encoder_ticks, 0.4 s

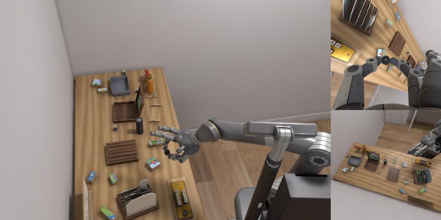R joints -42 -14 27 118 6 39 2, 201 509 204, 17 63 -75, 59 54 59, 21, tips 0 -24 176, 30 110 168, 0 21 178, -30 110 168. Torso joints 514. Base. Camera -768 514 1433, 71 1 -71, 2 -100 1
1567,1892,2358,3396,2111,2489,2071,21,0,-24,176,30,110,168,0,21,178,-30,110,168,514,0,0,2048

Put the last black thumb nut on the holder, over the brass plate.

1568,1893,2359,3396,2110,2489,2072,6,0,-20,175,30,110,168,0,18,177,-30,110,168,514,-43,1,2021
